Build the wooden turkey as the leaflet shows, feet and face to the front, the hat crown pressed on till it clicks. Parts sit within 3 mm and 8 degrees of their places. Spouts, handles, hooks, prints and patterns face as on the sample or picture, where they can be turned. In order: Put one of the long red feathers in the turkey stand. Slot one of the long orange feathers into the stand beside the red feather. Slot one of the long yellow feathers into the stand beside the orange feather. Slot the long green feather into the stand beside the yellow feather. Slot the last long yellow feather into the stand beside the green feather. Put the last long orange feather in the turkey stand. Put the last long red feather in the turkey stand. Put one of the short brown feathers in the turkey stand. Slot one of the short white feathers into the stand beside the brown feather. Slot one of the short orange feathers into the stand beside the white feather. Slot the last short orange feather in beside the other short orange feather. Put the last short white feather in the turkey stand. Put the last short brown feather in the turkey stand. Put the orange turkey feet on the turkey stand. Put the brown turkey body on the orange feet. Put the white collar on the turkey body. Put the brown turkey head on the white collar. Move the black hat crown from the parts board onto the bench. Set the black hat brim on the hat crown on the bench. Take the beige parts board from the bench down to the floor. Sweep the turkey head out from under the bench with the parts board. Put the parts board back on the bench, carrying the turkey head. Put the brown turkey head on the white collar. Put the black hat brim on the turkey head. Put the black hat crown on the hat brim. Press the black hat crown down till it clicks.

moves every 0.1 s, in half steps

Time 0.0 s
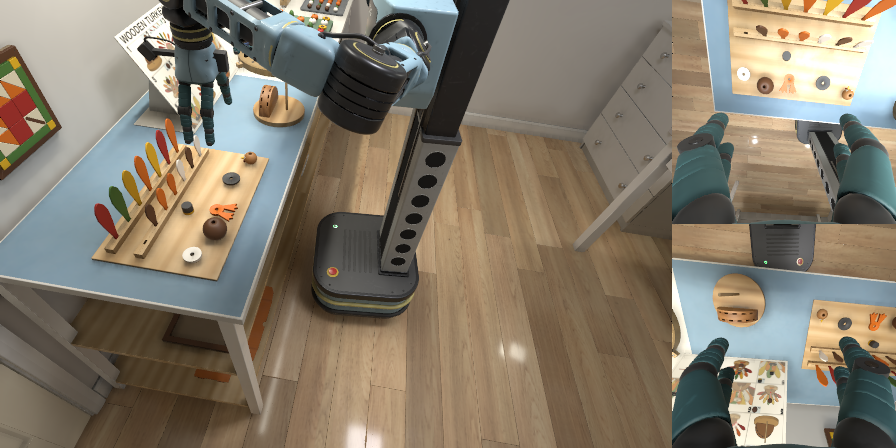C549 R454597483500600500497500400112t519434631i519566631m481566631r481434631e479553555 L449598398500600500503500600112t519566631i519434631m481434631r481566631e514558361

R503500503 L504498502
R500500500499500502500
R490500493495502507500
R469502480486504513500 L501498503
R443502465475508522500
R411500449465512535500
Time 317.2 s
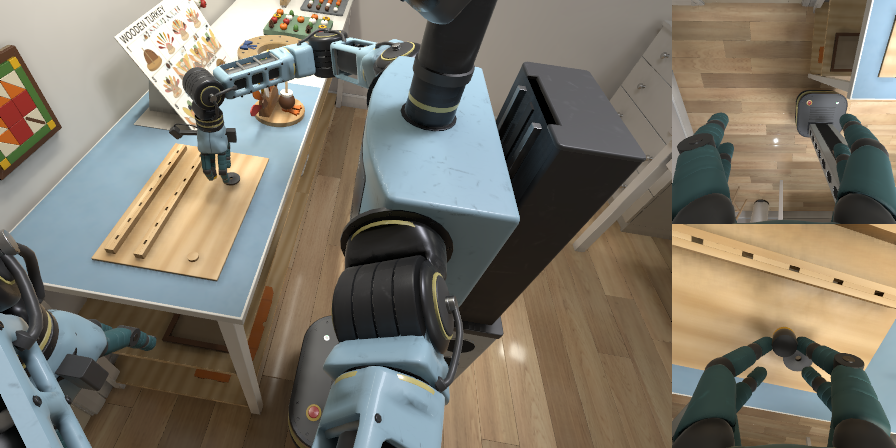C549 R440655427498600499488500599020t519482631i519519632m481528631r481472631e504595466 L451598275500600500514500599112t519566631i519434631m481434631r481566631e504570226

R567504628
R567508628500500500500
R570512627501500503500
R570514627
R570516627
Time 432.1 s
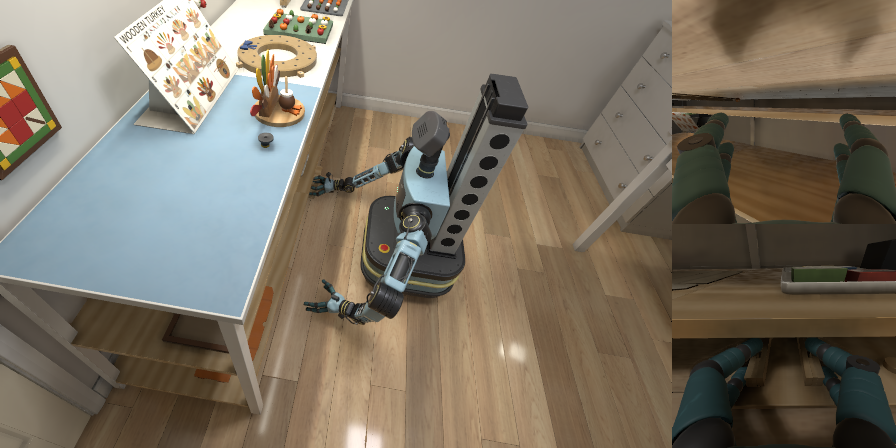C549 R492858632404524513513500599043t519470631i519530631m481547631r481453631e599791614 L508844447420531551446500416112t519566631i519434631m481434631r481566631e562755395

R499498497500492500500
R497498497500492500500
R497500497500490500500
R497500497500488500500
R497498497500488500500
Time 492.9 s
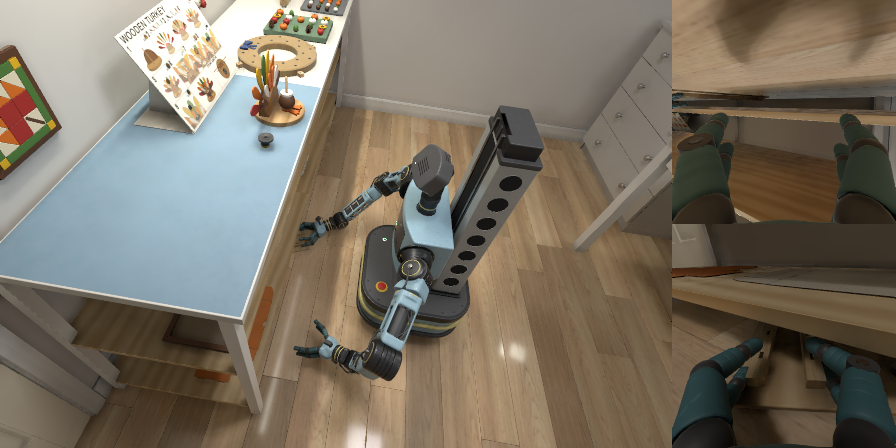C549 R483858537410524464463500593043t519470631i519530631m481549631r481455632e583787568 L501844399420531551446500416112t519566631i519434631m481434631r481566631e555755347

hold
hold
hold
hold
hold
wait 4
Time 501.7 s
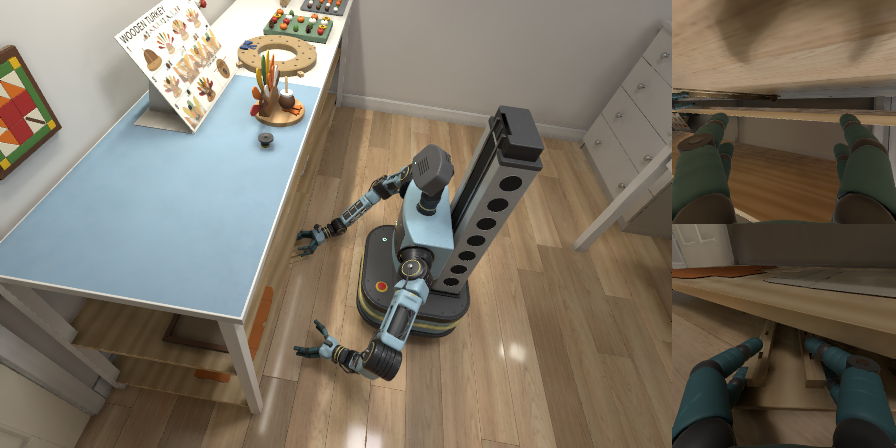C549 R482857522412524458457500590043t519470631i519530631m481548631r481454632e581790565 L501844399420531551446500416112t519566631i519434631m481434631r481566631e555755347

R489498465500516500500
R490498467500516500500
R492498477
R495498487499510502500
hold
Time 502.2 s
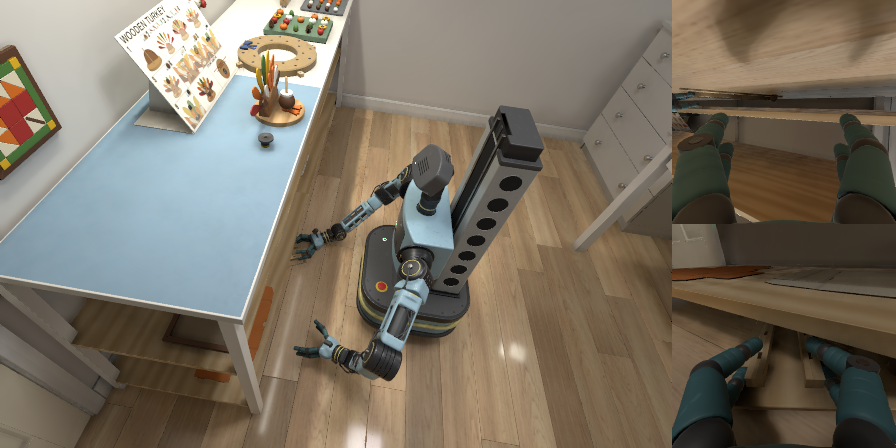C549 R481857517410524464463500593043t519470631i519530631m481548631r481454632e583794560 L501844399420531551446500416112t519566631i519434631m481434631r481566631e555755347

hold
hold
hold
hold
hold
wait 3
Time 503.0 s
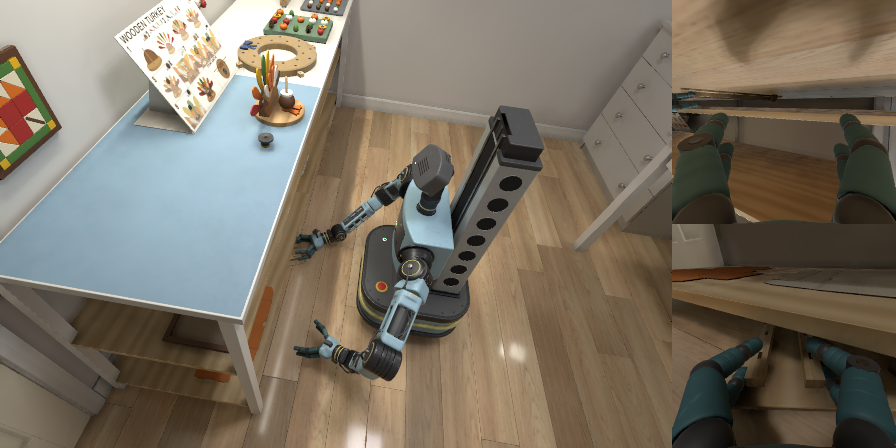C549 R481857517409524465464500593043t519470631i519530631m481548631r481454632e584794559 L501844399420531551446500416112t519566631i519434631m481434631r481566631e555755347

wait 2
R501498503
R500498504 B500502500
R501498509 B500504500
R501498513 B500506500
R502498516 B499507500
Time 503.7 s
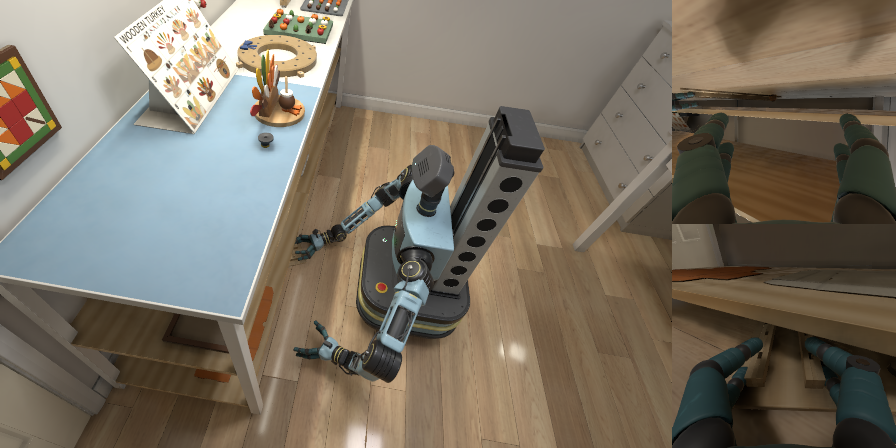C549 R481857517409524466465500594043t519470631i519530631m481548631r481454632e584794558 L501844398420531551446500416112t519566631i519434631m481434631r481566631e555755346

R500498520 B499508500
R501498522 B499509500
R502498527 B500511500
R502498531 B500512500
R502498536 B499513500
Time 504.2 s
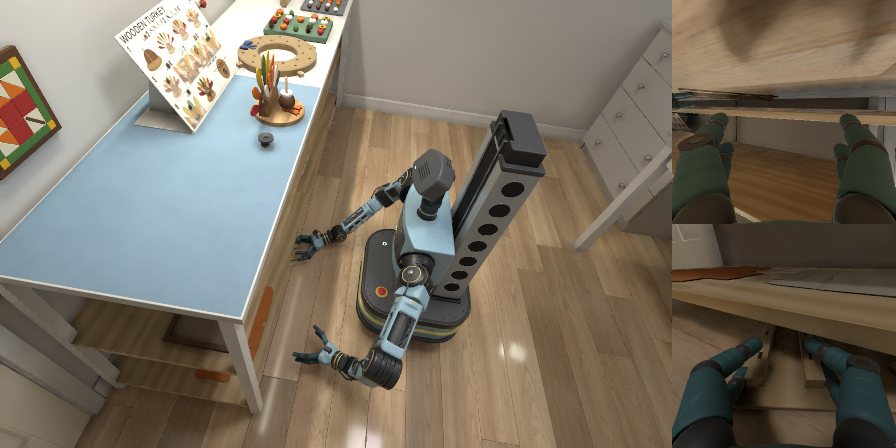C549 R481857516409524466465500594043t519470631i519530631m481548631r481454632e583793555 L501844393420531551446500416112t519566631i519434631m481434631r481566631e555755341

R501498538 B499514500
R503498540 B499515500
R503498540 B499515500
R502498542 B499516500
R503498545 B499517501
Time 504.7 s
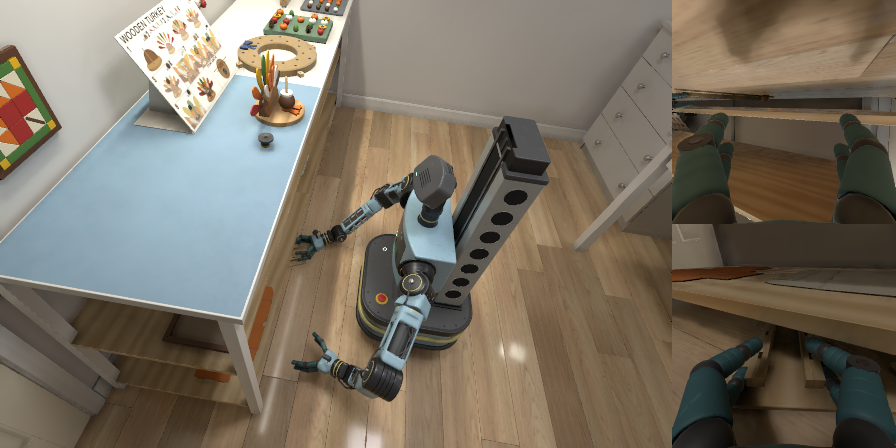C549 R481858516409524466465501594043t519470631i519530631m481548631r481454632e582790551 L500844385420531551446500416112t519566631i519434631m481434631r481566631e554755333

R502498546 B499517501
R503498545 B499517500
R502498546 B499517500
R504498547 B499517500
R502498546 B499517500
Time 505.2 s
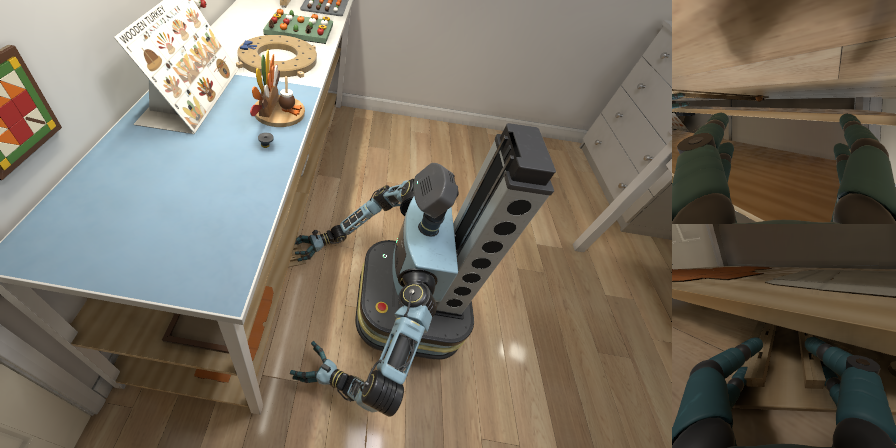C549 R480858516409524466465500594043t519470631i519530631m481548631r481454632e580787545 L500844376420531551446500416112t519566631i519434631m481434631r481566631e554755324

R503498545 B499517500
R503498545 B499516500
R502498542 B499515500
R503498540 B499515500
R503498538 B499514500
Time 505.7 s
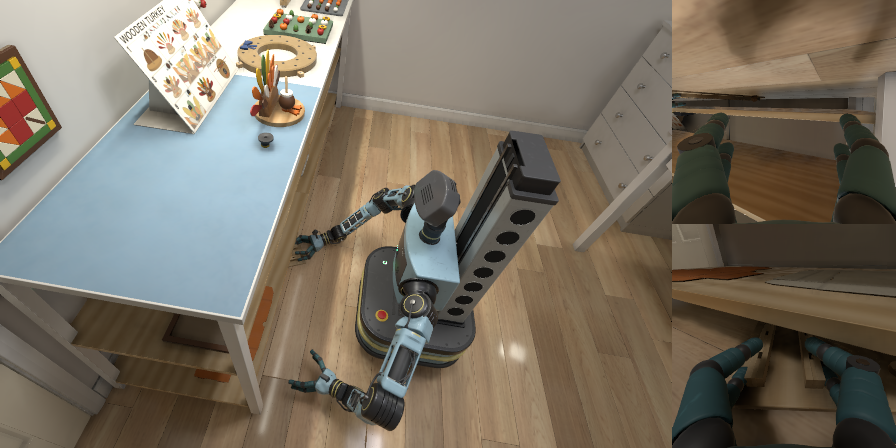C549 R480858516409523466465500594043t519470631i519530631m481548631r481454632e579785538 L499844368420531551446500416112t519566631i519434631m481434631r481566631e553755315

R502498536 B499513500
R502498531 B499511500
R503498529 B499510500
R502498527 B500509500
R501498522 B500508500
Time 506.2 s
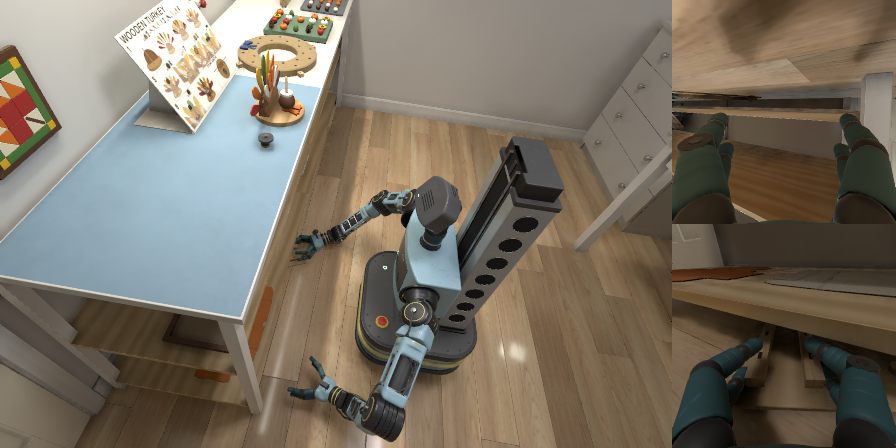C549 R481858516409523466465500594043t519470631i519530631m481548631r481454632e577784533 L499844362420531551446500416112t519566631i519434631m481434631r481566631e553755310

R500498520 B500506500
R500498515 B499504500
B500503500
hold
R501498503
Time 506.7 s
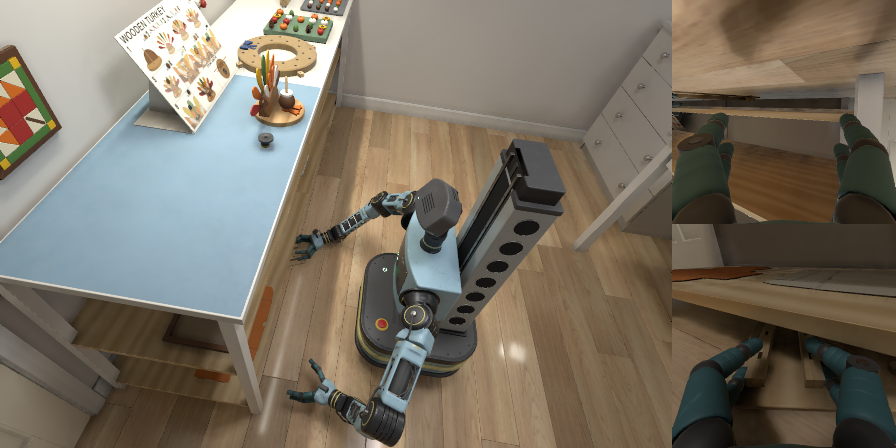C549 R481858517409524465464500593043t519470631i519530631m481548631r481454632e577784531 L499844359420531551446500416112t519566631i519434631m481434631r481566631e553755307

hold
hold
R500498500500500500500
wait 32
R501498498500498500500
R501498498500496500500
R503498497500492500500
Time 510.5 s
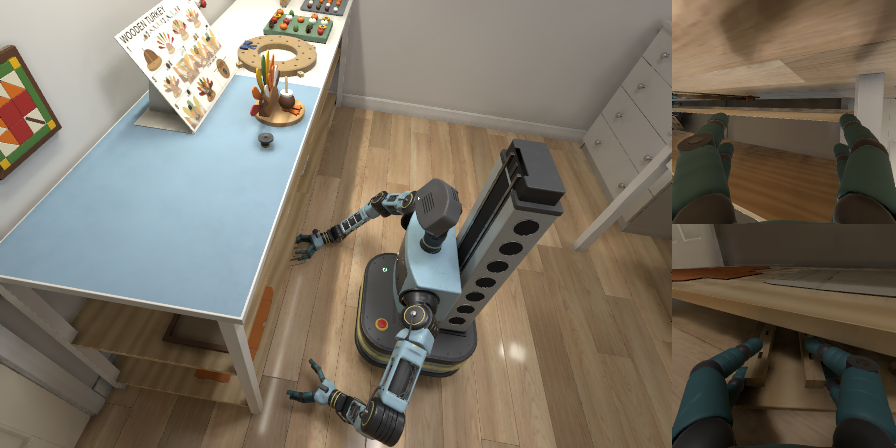C549 R481858517409524465464500593043t519470631i519530631m481548631r481454632e576784531 L499844359420531551446500416112t519566631i519434631m481434631r481566631e553755307

R503498497500492500500
R504498495500490500500
R504498495500490500500
R504498495500488500500
R505498493500488500500
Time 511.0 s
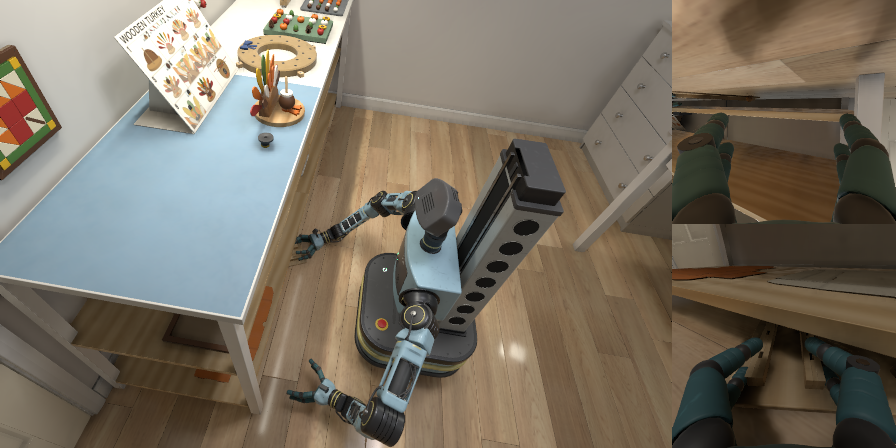C549 R481858517411524462461500592043t519470631i519530631m481548631r481454632e576783531 L499844359420531551446500416112t519566631i519434631m481434631r481566631e553755307

R505498493500486500500
R506498492500486500500
R505498493500486500500
R503498493500484500500
R504498491499484502500
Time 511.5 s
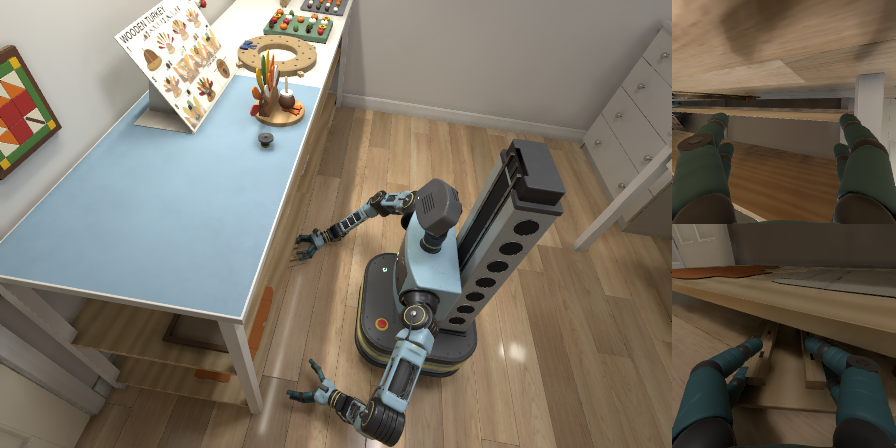C549 R482858516412524459457500590043t519470631i519530631m481549631r481455632e575783531 L499844359420531551446500416112t519566631i519434631m481434631r481566631e553755307

R504498491499484502500
R506498492500484500500
R506498492500482500500
R506498492500482500500e476494494
R506498492500482500500
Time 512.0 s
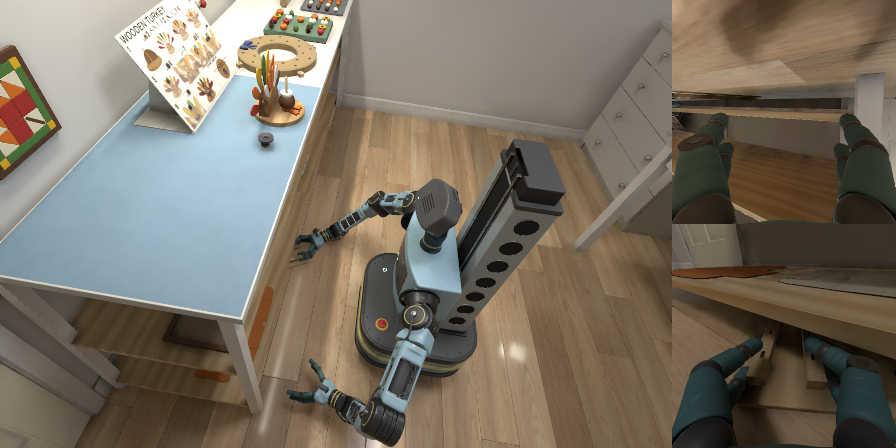C549 R482858515414524454453500588043t519470631i519530631m481550631r481455632e573783530 L499844359420531551446500416112t519566631i519434631m481434631r481566631e553755307

R505498493500482500500
R506498492500482500500
R506498492500482500500
R506498492500482500500
hold
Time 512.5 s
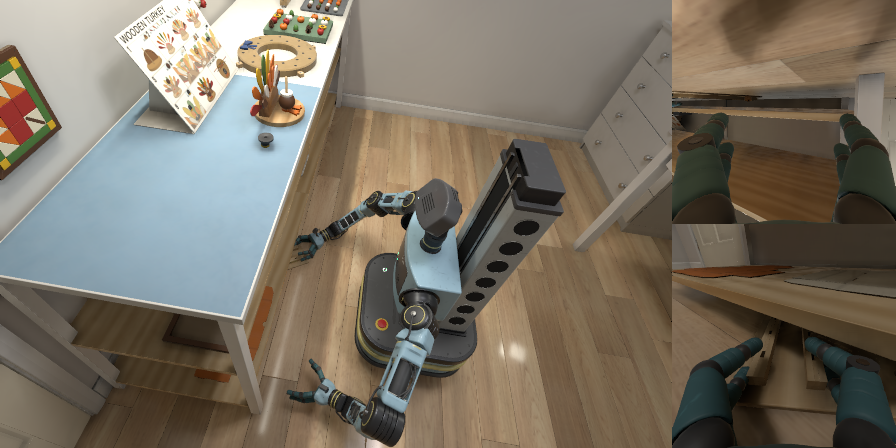C549 R482858515417524450448500586043t519470631i519530631m481550631r481456632e571782530 L499844359420531551446500416112t519566631i519434631m481434631r481566631e553755307

hold
hold
hold
hold
hold
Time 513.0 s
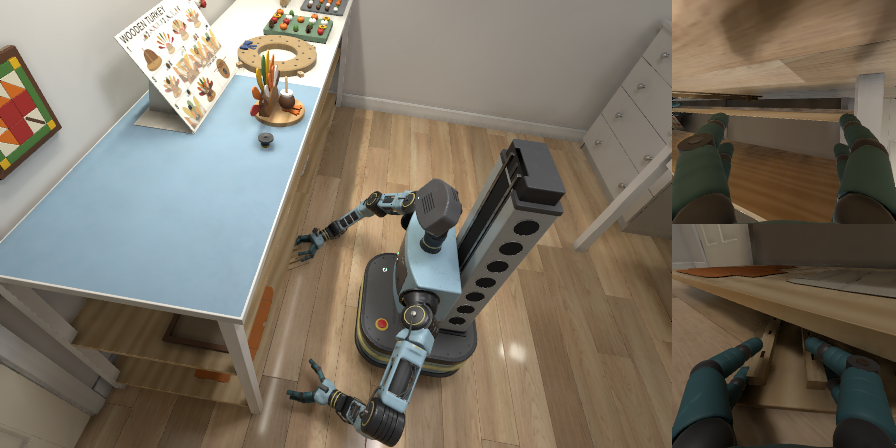C549 R483858514418524448446500584043t519470631i519530631m481550631r481456632e570783529 L499844359420531551446500416112t519566631i519434631m481434631r481566631e553755307

hold
hold
hold
hold
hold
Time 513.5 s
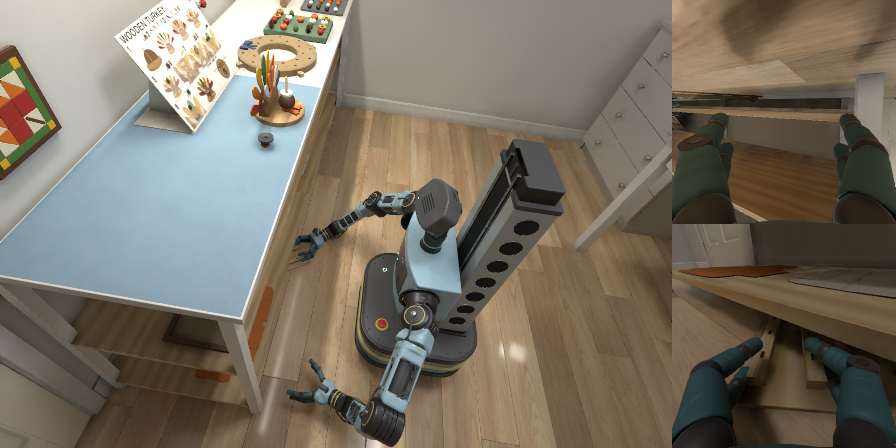C549 R483858514419524447445500584043t519470631i519530631m481550631r481456632e570783529 L499844359420531551446500416112t519566631i519434631m481434631r481566631e553755307

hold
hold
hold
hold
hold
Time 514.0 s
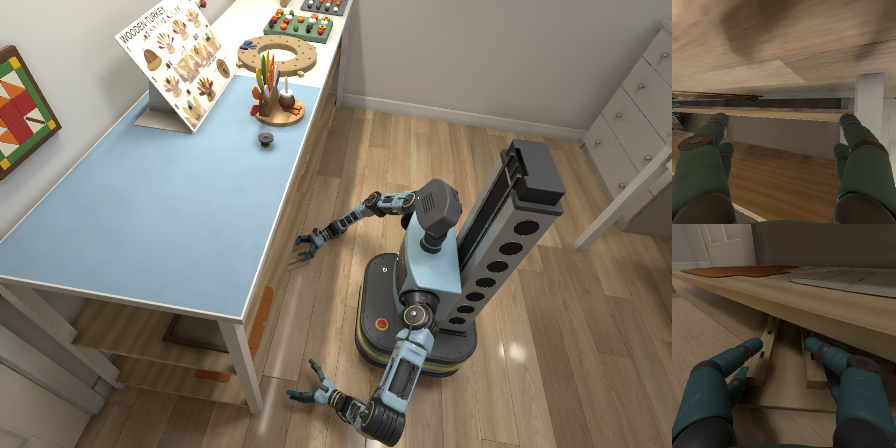C549 R483858514419524446445500583043t519470631i519530631m481550631r481455632e570783529 L499844359420531551446500416112t519566631i519434631m481434631r481566631e553755307

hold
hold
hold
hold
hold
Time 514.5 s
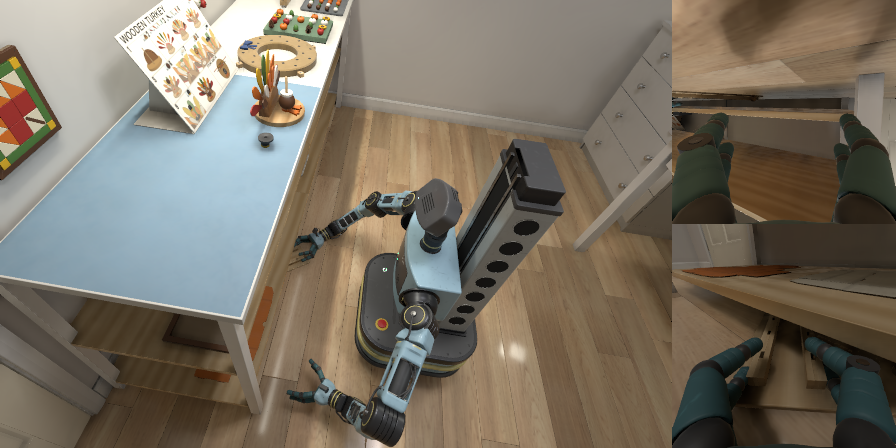C549 R483858514420524445444500583043t519470631i519530631m481549631r481455632e569783529 L499844359420531551446500416112t519566631i519434631m481434631r481566631e553755307

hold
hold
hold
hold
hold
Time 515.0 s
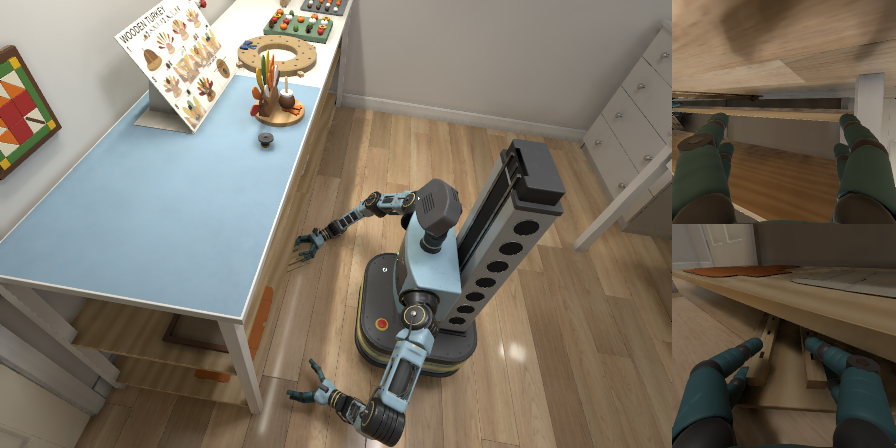C549 R483858514420524445444500583043t519470631i519530631m481549631r481455632e569783529 L499844359420531551446500416112t519566631i519434631m481434631r481566631e553755307

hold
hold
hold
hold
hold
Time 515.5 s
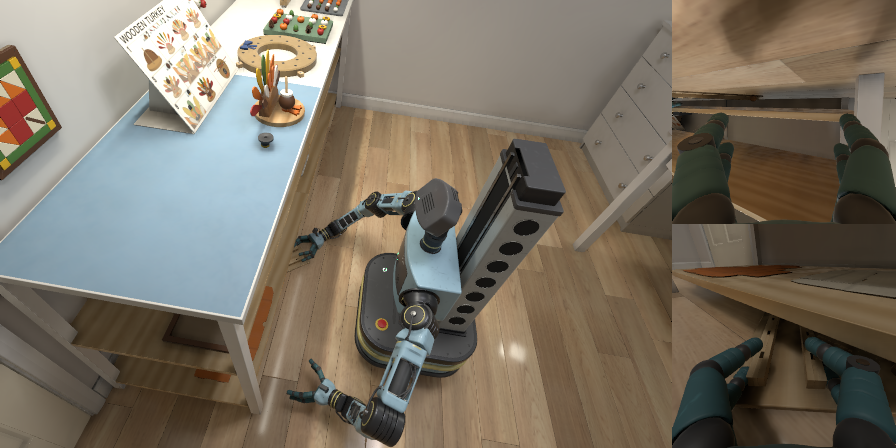C549 R483858514420524445443500582043t519470631i519530631m481549631r481455632e569783529 L499844359420531551446500416112t519566631i519434631m481434631r481566631e553755307

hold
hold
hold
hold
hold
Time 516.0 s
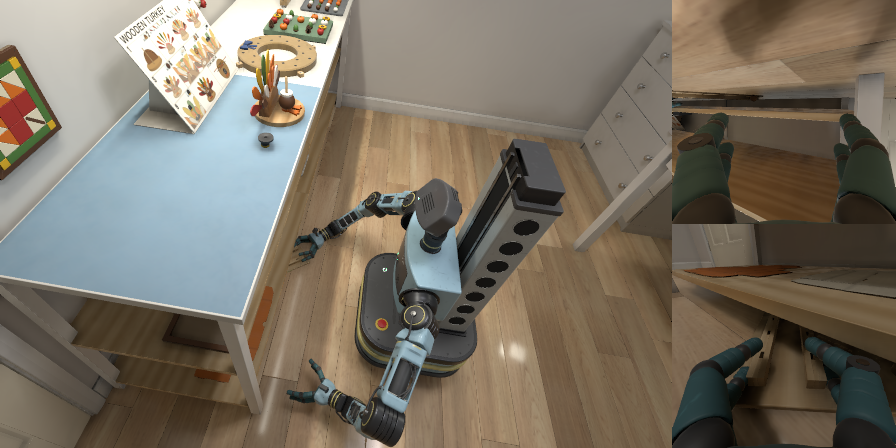C549 R483858514420524445443500582043t519470631i519530631m481549631r481455632e569783529 L499844359420531551446500416112t519566631i519434631m481434631r481566631e553755307

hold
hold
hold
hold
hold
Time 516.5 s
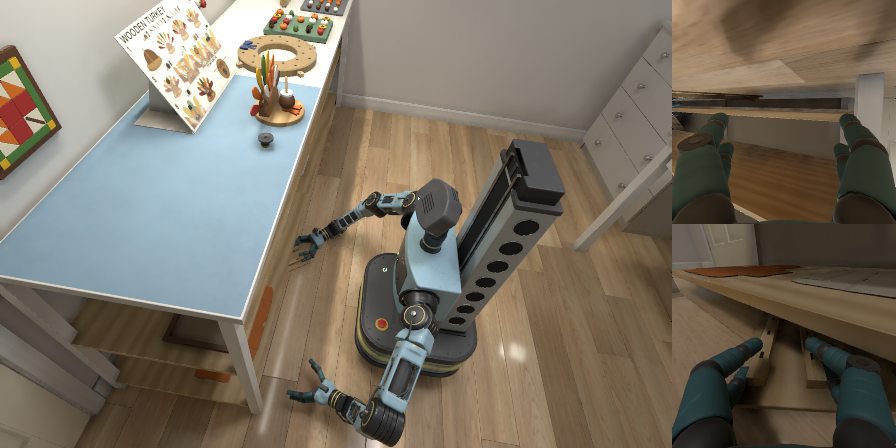C549 R483858514420524445443500582043t519470631i519530631m481549631r481455632e569783529 L499844359420531551446500416112t519566631i519434631m481434631r481566631e553755307

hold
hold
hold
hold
R502498496500498500500
